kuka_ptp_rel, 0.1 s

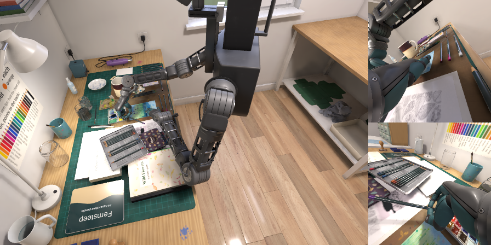R joints 47 6 -44 61 66 -67 -18, 585 58 786, -30 21 -93, 58 81 0, 0, tips 16 36 106, 20 52 108, 6 45 63, -10 43 56. L joints 8 29 -48 115 14 -46 14, 423 -3 726, 19 -18 -97, -71 66 -26, 21, tips 55 -104 75, 24 -134 108, 5 -146 109, -16 -135 107. Torso joints 368. Base. Camera 23 804 1678, 18 -64 -75, -98 -22 -5

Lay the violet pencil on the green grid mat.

R: PTP_REL {A1 0.06, A2 -0.61, A3 -0.63, A4 -0.73, A5 0.20, A6 0.22, A7 -3.36}
L: GRIP(6.0)
